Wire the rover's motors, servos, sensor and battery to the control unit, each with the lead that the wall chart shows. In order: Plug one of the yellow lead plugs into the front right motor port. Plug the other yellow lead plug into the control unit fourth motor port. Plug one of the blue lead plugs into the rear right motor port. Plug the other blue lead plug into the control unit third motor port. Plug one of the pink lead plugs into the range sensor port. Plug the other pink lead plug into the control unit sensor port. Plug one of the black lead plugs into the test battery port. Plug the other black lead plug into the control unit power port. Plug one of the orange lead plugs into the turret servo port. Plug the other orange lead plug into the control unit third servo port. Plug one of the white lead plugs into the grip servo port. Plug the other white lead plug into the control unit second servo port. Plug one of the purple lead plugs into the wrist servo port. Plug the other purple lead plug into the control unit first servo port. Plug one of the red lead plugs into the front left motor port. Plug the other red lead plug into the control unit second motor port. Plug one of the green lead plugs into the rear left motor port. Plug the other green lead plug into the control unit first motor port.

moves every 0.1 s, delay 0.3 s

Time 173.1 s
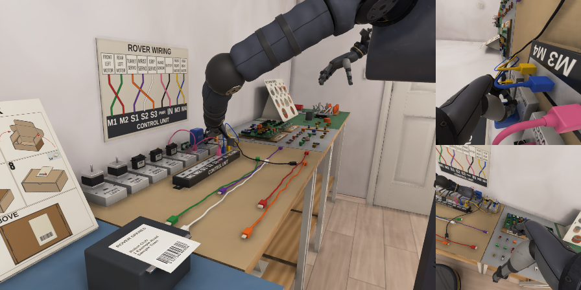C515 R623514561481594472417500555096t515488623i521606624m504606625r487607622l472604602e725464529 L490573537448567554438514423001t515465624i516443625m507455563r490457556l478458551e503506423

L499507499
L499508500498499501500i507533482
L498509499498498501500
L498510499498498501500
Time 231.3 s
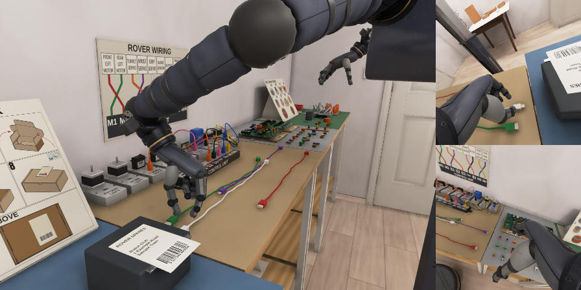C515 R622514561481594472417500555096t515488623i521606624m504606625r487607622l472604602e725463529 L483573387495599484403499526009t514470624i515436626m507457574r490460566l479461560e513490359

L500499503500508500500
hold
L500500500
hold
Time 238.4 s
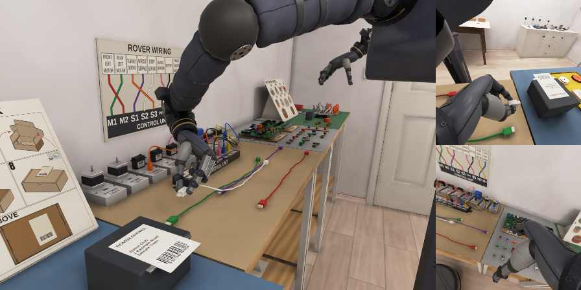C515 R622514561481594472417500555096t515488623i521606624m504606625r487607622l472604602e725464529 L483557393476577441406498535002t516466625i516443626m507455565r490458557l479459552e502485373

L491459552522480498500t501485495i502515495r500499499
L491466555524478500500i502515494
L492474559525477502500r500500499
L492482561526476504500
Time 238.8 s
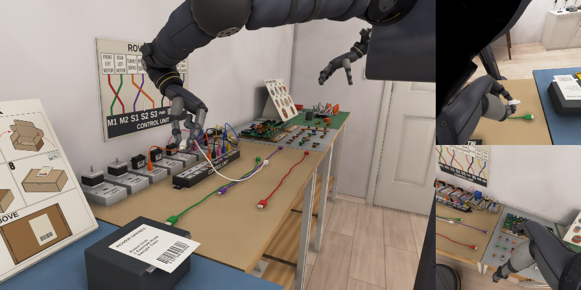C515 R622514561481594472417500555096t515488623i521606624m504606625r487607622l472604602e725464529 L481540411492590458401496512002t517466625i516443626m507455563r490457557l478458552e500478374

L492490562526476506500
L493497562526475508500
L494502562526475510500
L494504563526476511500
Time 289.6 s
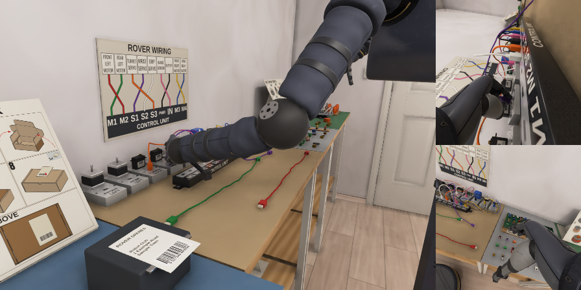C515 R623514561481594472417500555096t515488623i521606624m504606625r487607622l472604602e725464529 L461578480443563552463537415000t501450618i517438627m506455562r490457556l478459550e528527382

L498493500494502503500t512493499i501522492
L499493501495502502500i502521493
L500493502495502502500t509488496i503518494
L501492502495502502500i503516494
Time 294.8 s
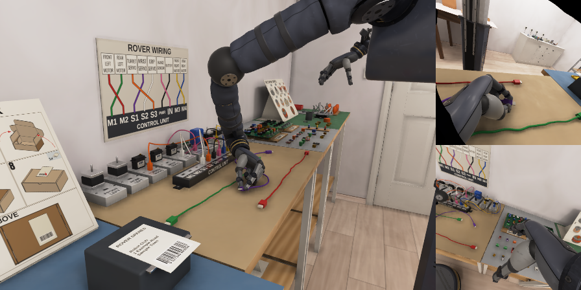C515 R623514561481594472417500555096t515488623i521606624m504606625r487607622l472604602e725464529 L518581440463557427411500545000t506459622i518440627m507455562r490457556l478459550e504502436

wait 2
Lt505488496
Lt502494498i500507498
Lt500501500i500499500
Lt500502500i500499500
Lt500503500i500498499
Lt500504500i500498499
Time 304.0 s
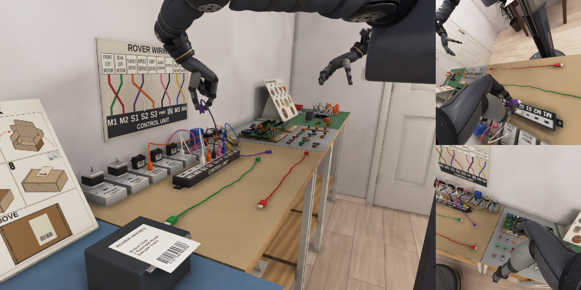C515 R622514561481594472417500555096t515488623i521606624m504606625r487607622l472604602e725464529 L487529461492599507404494471002t516467624i516444625m507455563r490457556l478458551e494468384

L471513522521475514500
L471520522519474516500
L473529522518474516500
L480544519515480513500
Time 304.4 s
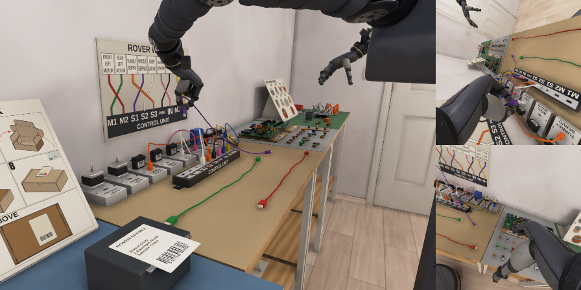C515 R622514561481594472417500555096t515488623i521606624m504606625r487607622l472604602e725464529 L471532473466588533426497433002t516467624i516444625m507455562r490457556l478458551e498467373

L488555514511487510500
L494549507506493506500e496525518
L499536503e502527508
L502530499e505529503
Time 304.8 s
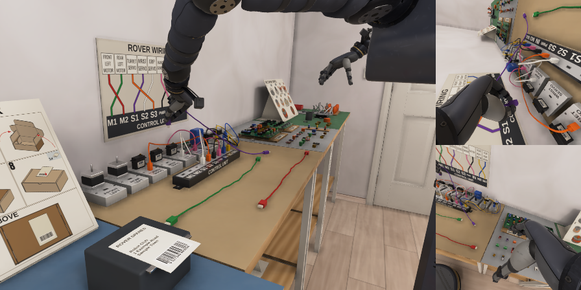C515 R622514561481594472417500555096t515488623i521606624m504606625r487607622l472604602e725464529 L461548481440572536450501414002t516467624i516444625m507455562r490457556l478458551e496472378

L502527499t502489497i502510497e506529502
L501525499t501494498i501506498
L500524500t501495499i500504499m500500501
L500519500m500500502r500500501l501501501
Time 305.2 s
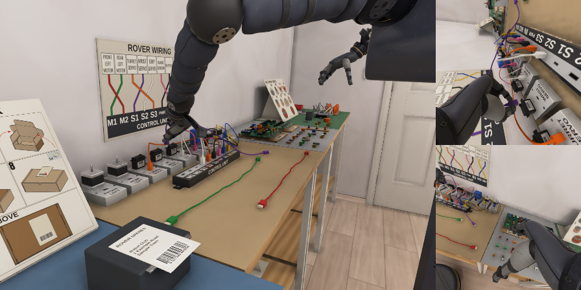C515 R622514561481594472417500555096t515488623i521606624m504606625r487607622l472604602e725464529 L460561481438570536451502413002t516467624i516444625m507455562r490457556l478458551e498484380

L501510499
L501503499i501506498r500500501
hold
hold
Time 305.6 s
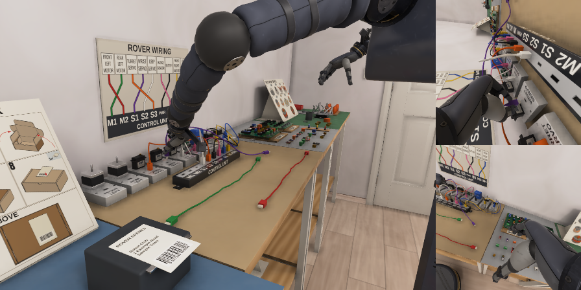C515 R622514561481594472417500555096t515488623i521606624m504606625r487607622l472604602e725464529 L460569481438570536451502413003t516467624i516443625m507455564r490457557l478459552e501492380

hold
L501504501501500501500
L501507501502500503500
L501507500
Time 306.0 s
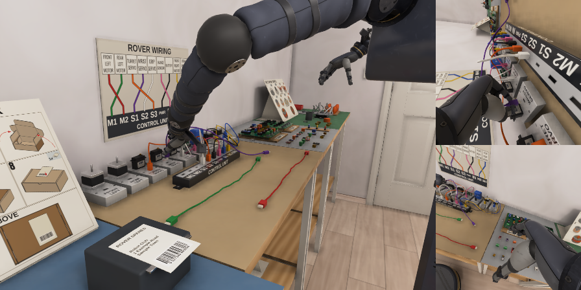C515 R622514561481594472417500555096t515488623i521606624m504606625r487607622l472604602e725464529 L460569481438570536451502413003t516467624i516443625m507455564r490457557l479459552e501493380

L500504499
L500504500501500500500
L499504499501500499500
L499504499502500499500
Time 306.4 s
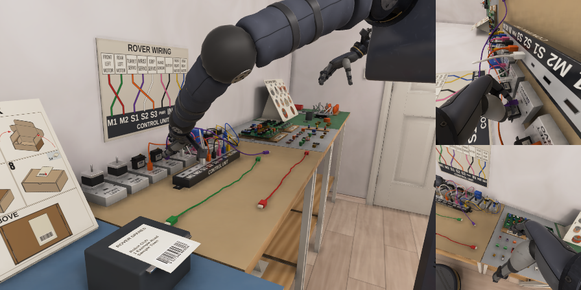C515 R622514561481594472417500555096t515488623i521606624m504606625r487607622l472604602e725464529 L460571481436567538451503413003t516467624i516443625m507455564r490457557l479459552e503497380

L500503499m500501501
L500503499501500499500t501493498i501507498m500501500
Lt501494498i501506498m500500499r500500499
Lm500500499
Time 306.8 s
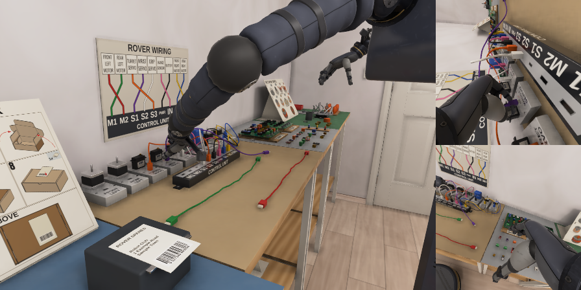C515 R623514561481594472417500555096t515488623i521606624m504606625r487607622l472604602e725464529 L460573481437567539451505413003t516467624i516443625m507455565r490457557l479459552e506502379

Lt501493498i501507498
Lt501491497i501508497l500499499
Lt501490497i501510497m500499499
Lt501492498i501508497
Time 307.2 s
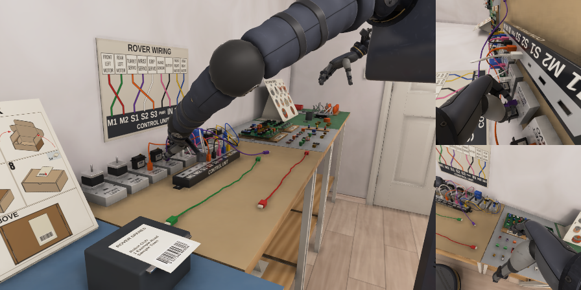C515 R622514561481594472417500555096t515488623i521606624m504606625r487607622l472604602e725464529 L460573481438567539451506413002t516467624i516443625m507456564r490458557l479459552e507503379

Lt501491498i501509497
Lt502490497i502510496r500499499
Lt502488496i502511496
L499501500t503480493i504519492m499501501r499500500
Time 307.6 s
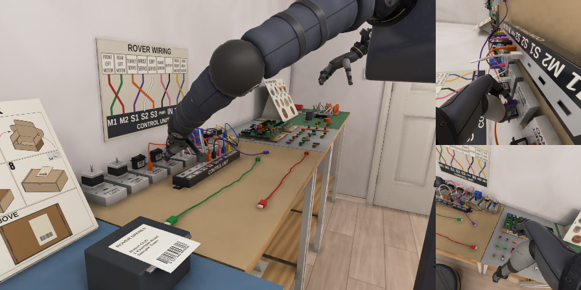C515 R622514561481594472417500555096t515488623i521606624m504606625r487607622l472604602e725464529 L460573481438567539451506413002t516467624i516444625m507455563r490458556l478458551e507503379

L499503499500499500500t504470486i506529484
L499505498501499499500t505468484i504532481
L499507497501499499500i502533480m500500499
L498507498501498500500t508469485i506533481
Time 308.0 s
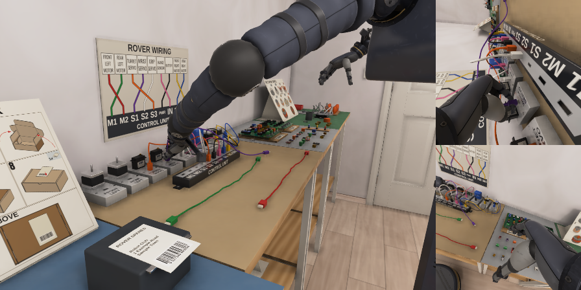C515 R623514561481594472417500555096t515488623i521606624m504606625r487607622l472604602e725464529 L460573481437567539452506413000t515464623i521444625m506455564r490457556l478458551e507503379

L497508498501498499500t508468485
L497509498i507532482
L497511498500498499500
L497511498
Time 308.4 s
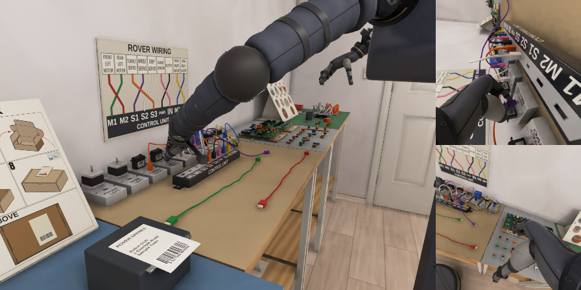C515 R623514561481594472417500555096t515488623i521606624m504606625r487607622l472604602e725464529 L460574481437567540453508412000t514465623i516444625m506455563r489457556l478458551e508505378

hold
L497509498
hold
hold
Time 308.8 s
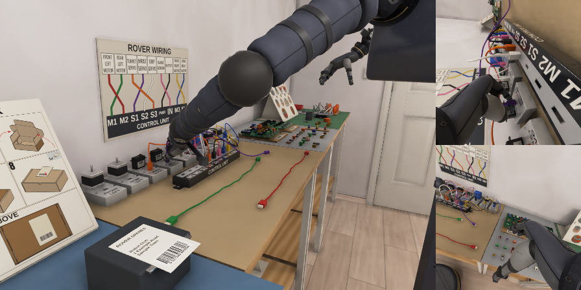C515 R623514561481594472417499555096t515488623i521606624m504606625r487607622l472604602e725464529 L460574480437567540455510411000t514464623i516443625m506455563r489457556l478458551e510507378

L497510498499499499500t509468485
L496512497499498500500
L496513497498498500500
L496512498498498500500t505468484i507533481
L496511497
hold
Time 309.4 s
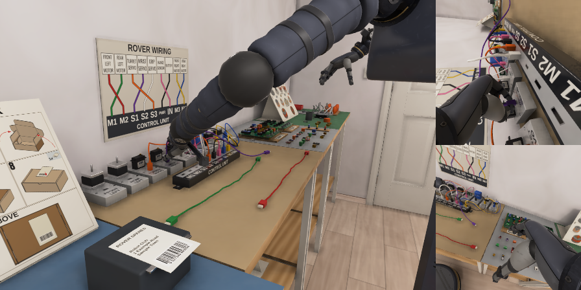C515 R623514561481594472417499555096t515488623i521606624m504606625r487607622l472604602e725464529 L460575480436566539456509411000t514464623i516443625m506455563r489457556l478458551e510508379

L496510497499499499500
hold
L496509497
hold
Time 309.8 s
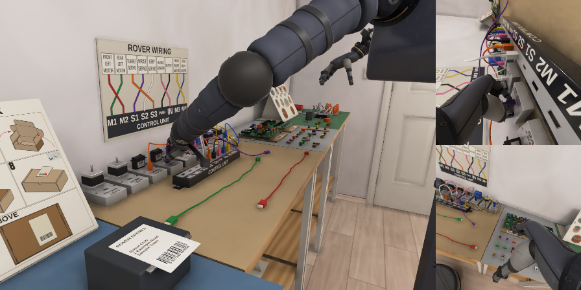C515 R623514561481594472417499555096t515488623i521606624m504606625r487607622l472604602e725464529 L460576480436567538457509410000t512462622i516442625m506455563r489457556l478458551e510507379

L496511497503499498500
L495512496505499497500
L496513496500499499500
L496512497494499502500
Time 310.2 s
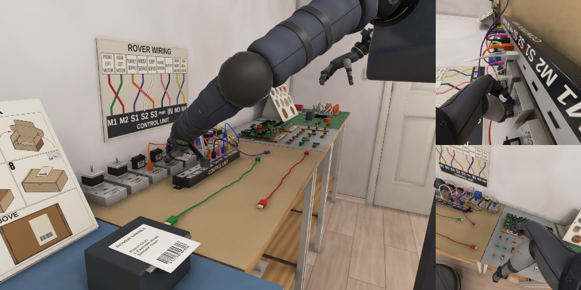C515 R623514561481594472417499555096t515488623i521606624m504606625r487607622l472604602e725464529 L460576481436567538457510410000t511462622i516442625m506455563r489457556l478458551e510508379

L495511498495499501500
L495511496500499498500
hold
hold
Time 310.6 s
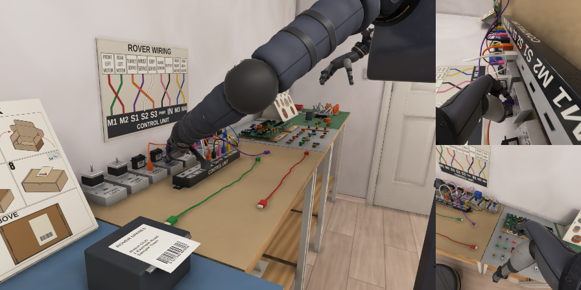C515 R623514561481594472417499555096t515488623i521606624m504606625r487607622l472604602e725464529 L460577480435566538458510410000t510461622i516441625m506455563r489457556l478458551e512511379

L495511496
hold
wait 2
Le509512502
Le514517503
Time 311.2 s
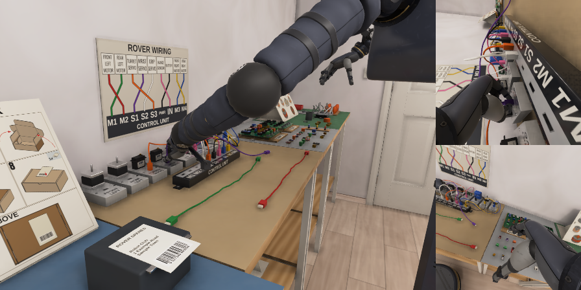C515 R623514561481594472417499555096t515488623i521606624m504606625r487607622l472604602e725464529 L460577480436566539459513410000t509461621i516441626m506455563r489457556l478458551e513512379

Le515518503
Le516518505
Le518520506
L496510497498500500500t506481492i504525489e516518507
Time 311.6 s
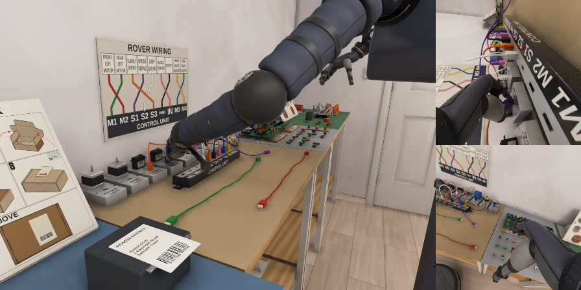C515 R623514561481594472417499555096t515488623i521606624m504606625r487607622l472604602e725464529 L460577480436566539459513410000t509461621i516440626m506455563r489457556l478458551e516515379

L497508498496502501500t502495499i501506499e507509505
L498506500495503501500t500501500i499499500e498500503
L499504501494504501500t500503500i498499499e493495502
L500502502494504502500t500504500i499498499
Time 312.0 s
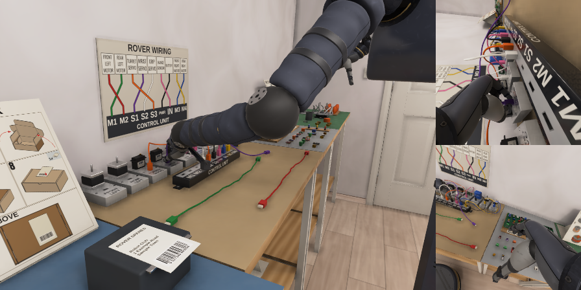C515 R623514561481594472417499555096t515488623i521606624m504606625r487607622l472604602e725464529 L460577480436566539458513410000t509460621i518440626m506455563r489457556l478458551e523522380

L500501502t501506501i500496500m500500501r500500501l500500501
L501501501t503509502i500492500m500500504r500500502l501502503
L503498499t505508502i500492500m500501504r501502506l500501503
L507491496499501500500t504506501i500493500m500501507r500501504l501502505
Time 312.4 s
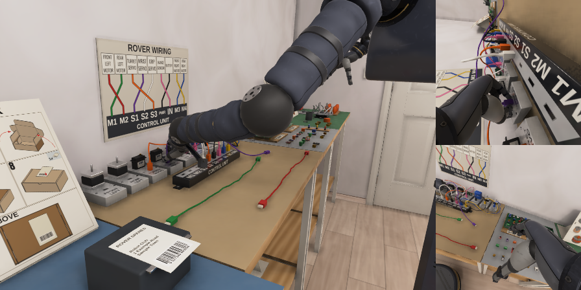C515 R622514561481594472416500555096t515488623i521606624m504606625r487607622l472604602e725464529 L460577480436567537453505412004t509465622i515437625m506456563r489457556l478458551e520520380

L517476489498502501500t503503501i500499500m500500505l500501503
L529462484497502501500i500502500m500500506r500500502l500500503e495470464
L539452484498500500500m500500502l500500502e506477463
L544449491497497497500m500500502r500500502e518496473
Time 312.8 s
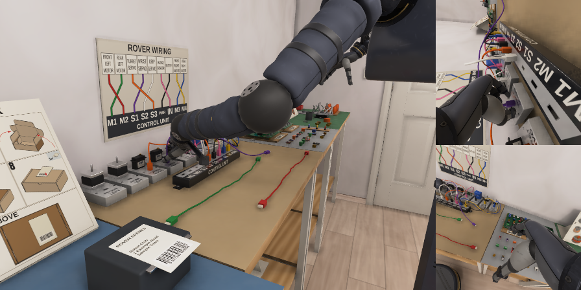C515 R622514561481594472417500555096t515488623i521606624m504606625r487607622l472604602e725464529 L462574479436568537452503412015t514473624i515429625m506457569r490459561l478460556e520519378

L545450505496491493500m500500502r500500502l501500501
L544453520495485489500r500500502l501500501
L543457533495480485500
L543463541495478482500r500501501
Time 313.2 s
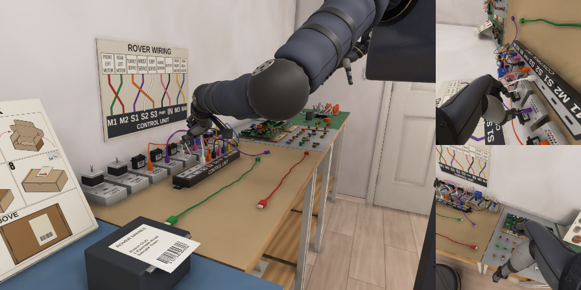C515 R623514560481594472417500555096t515488623i521606624m504606625r487607622l472604602e725464529 L482552475438572531456501410015t515474624i515431625m506457573r490459564l478460558e524513365

L545471545497476480500r500501501e503536586
L548479546498476479500e512530590
L551488547500475479500
L551497547501475479500
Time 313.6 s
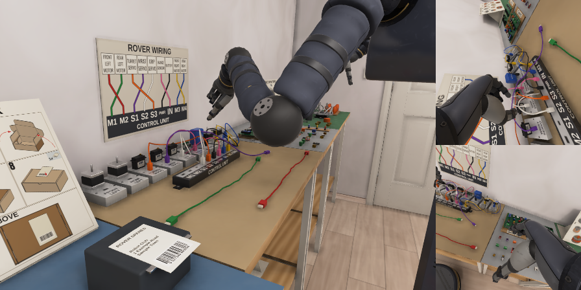C515 R622514561481594472417500555096t515488623i521606624m504606625r487607622l472604602e725464529 L500537489451587508486502401015t515474624i515431625m506457574r490460566l479460559e527529392

L550508545503476479500
L548517543504477480500e526505540
L545528540505478482500e510500521
L540537537507479484500e501498509
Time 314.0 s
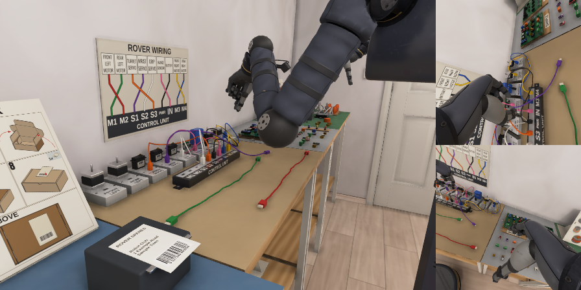C515 R623514561481594472417500555096t515488623i521606624m504606625r487607622l472604602e725464529 L523536509480598497523502403015t515474624i515431625m506457574r490460566l479460559e539537424

L537546533508481485500e499499502
L533550528508483487500e497499500
L525550521506487490500e499500498
L516546513504492493500e498500497
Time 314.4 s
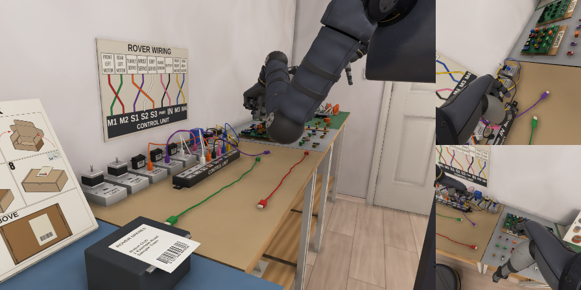C515 R622514561481594472417500555096t515488623i521606624m504606625r487607622l472604602e725464529 L540548524501600502549501413015t515474624i515431625m506457574r490460566l479460559e542537430

L507538506502496496500e499501495
L501528500
L499514499
L500505499
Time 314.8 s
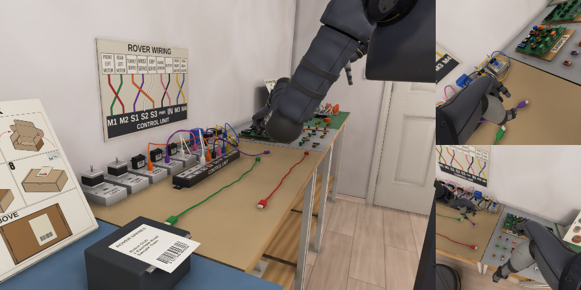C515 R623514561481594472417500555096t515488623i521606624m504606625r487607622l472604602e725464529 L550568532513599509563499422015t515474624i515431625m506457574r490460566l479460559e541536431

hold
hold
hold
L498502500506500493500
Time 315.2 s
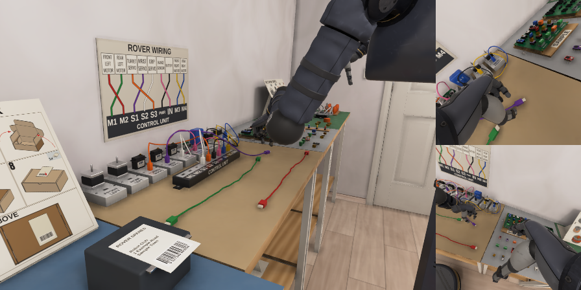C515 R622514561481594472417500555096t515488623i521606624m504606625r487607622l472604602e725464529 L550573532513599510563499422015t515474624i515431625m506457574r490460566l479460559e542537429

L497506500512500486500
L495509499516499481500
L495511500518499479500
L496512500517499479500
L497514501515500481500
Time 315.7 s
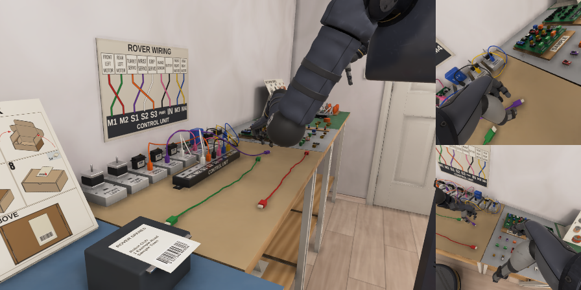C515 R623514561481594472417500555096t515488623i521606624m504606625r487607622l472604602e725464529 L550575533526594521563500422015t515474624i515431625m506457574r490460566l479460559e541538422

L498516501512500486500
L498517500508499491500
L500511500504499495500
L500504500
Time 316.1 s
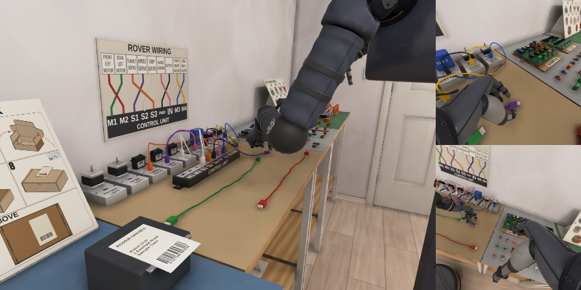C515 R622514561481594472417500555096t515488623i521606624m504606625r487607622l472604602e725464529 L550579534549578539563499422015t515474624i515431625m506457574r490460566l479460559e540539415

hold
Lt500501500
hold
hold
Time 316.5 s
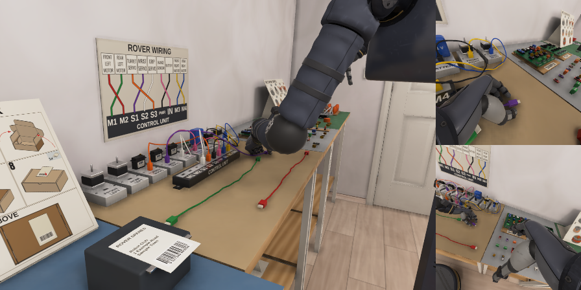C515 R622514561481594472417500555096t515488623i521606624m504606625r487607622l472604602e725464529 L549583534555571545564499423015t515474624i515431625m506457574r490460566l479460559e539538414

Lt500495500i500504500
hold
Li500504500
Lt499496500i500504500
Lt499496500i500504500
Lt499496500i500505500
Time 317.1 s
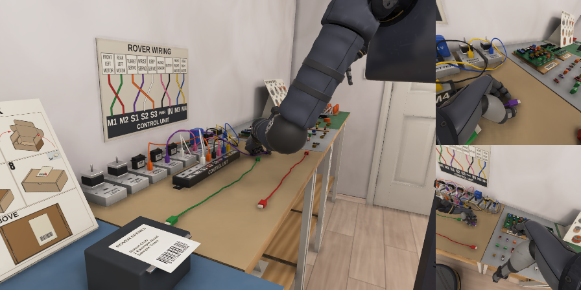C515 R622514561481594472417500555096t515488623i521606624m504606625r487607622l472604602e725464529 L549583534555571545564499423010t516471624i516434625m506457574r490460566l479460559e539538414

Lt499496500i500505500
Lt499495500i500505500
Lt499499500i500501500
Lt500494498i501506498m500500499r500500499
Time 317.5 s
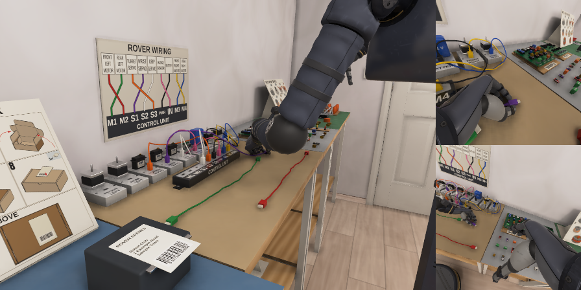C515 R622514561481594472417500555096t515488623i521606624m504606625r487607622l472604602e725464529 L549583534555571545564499423003t516466625i516440626m506457574r490460566l479460559e539538414

Lt501489496i502511496m500500497r500500497l500500497
Lt500492497i501508497
Lt500494498i501505498m500500497r500500497
Lm500500497r500500497l501499498
Lm500500497l501499498
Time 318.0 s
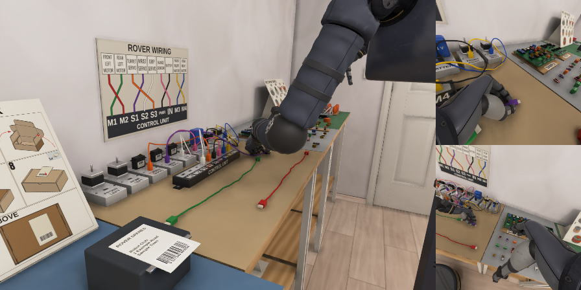C515 R622514561481594472417500555096t515488623i521606624m504606625r487607622l472604602e725464529 L549583534555571545564499423001t516465624i516442625m506457573r490460564l479460557e539538414

Lm500500497r500499497l500499498
hold
Lm500500497l500500498
hold
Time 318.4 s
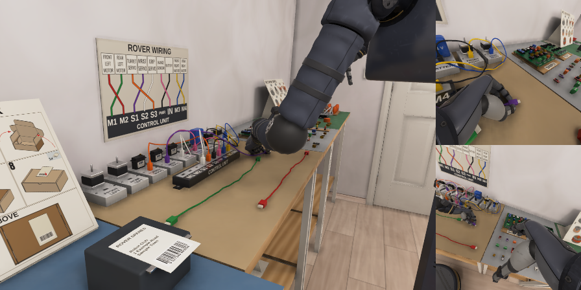C515 R622514561481594472417500555096t515488623i521606624m504606625r487607622l472604602e725464529 L549583534555571545564499423001t516465624i516441625m506456569r490460561l479459555e539538414

L500499500m500499498r500499499
L500496500
L500491500
L500484500
L500476499e494497497
L500478499
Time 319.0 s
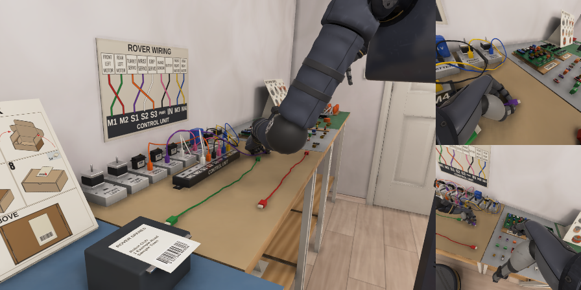C515 R622514561481594472417500555096t515488623i521606624m504606625r487607622l472604602e725464529 L549582534555571545564499423002t515465624i516441625m507455565r490458558l479459552e539538414

L500489500
hold
hold
L500499500t501494498
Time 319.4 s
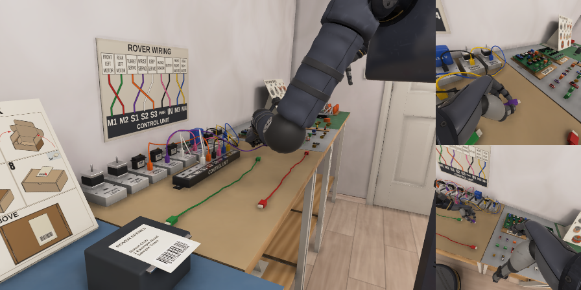C515 R622514561481594472417500555096t515488623i521606624m504606625r487607622l472604602e725464529 L549574534555571545564500423002t515465624i516441625m507455565r490458558l479459552e537538413

L500497500
L499487500
L498475498500501501500
L492462492498504505500
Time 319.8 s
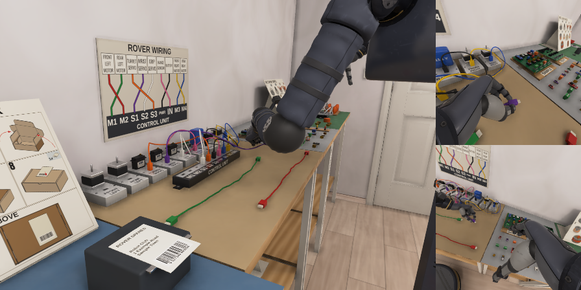C515 R622514561481594472417500555096t515488623i521606624m504606625r487607622l472604602e725464529 L549573534555571545564499423002t516465624i516441625m507455565r490458558l479459552e537538413

L484454485494509510500i501506498
L475450476491514516500t501492498i501508498m500500499r500499499l500499500
L468451469488517521500t501491497i501509497l500499499
L464456464488520524500t501489497i501511497m500500498r499499498
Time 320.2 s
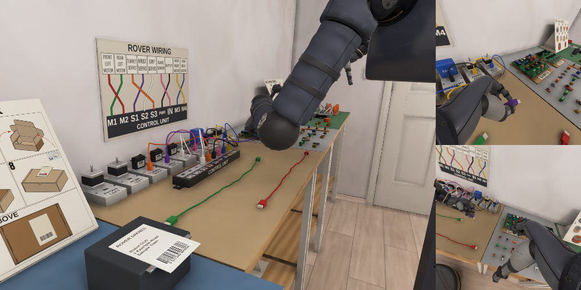C515 R623514561481594472417500555096t515488623i521606624m504606625r487607622l472604602e725464529 L546559531552576539559501419002t516465624i516441625m507455565r490458558l479459552e530534412

L462463461489521526500t501488496i502512496
L462473459490522528500t501487495i502513495
L462483459492522530500
L462492458494521530500t501487496
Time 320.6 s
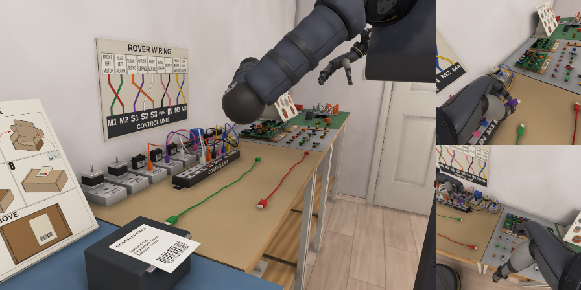C515 R622514561481594472417500555096t515488623i521606624m504606625r487607622l472604602e725464529 L530541516529595515535504406001t516465624i516442625m507455563r490457557l478458551e509516409

L462499457496521530500
L462504456499521530500t501489497i502510497l500500499
L462507456502521529500t501493498i501506498
L461511455505520529500t501494498i501505498l501500500
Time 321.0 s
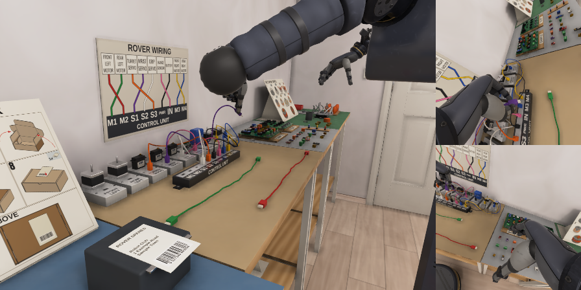C515 R622514561481594472417500555096t515488623i521606624m504606625r487607622l472604602e725464529 L515537500493600504507504400001t516465624i516442625m507455563r489457556l478458551e501504399

L462515457507519528500m500500501r500500501l501500501
L472518467507515521500i501506498
L482520478505511513500t500495499
L486521484504508510500m500500501l500501501
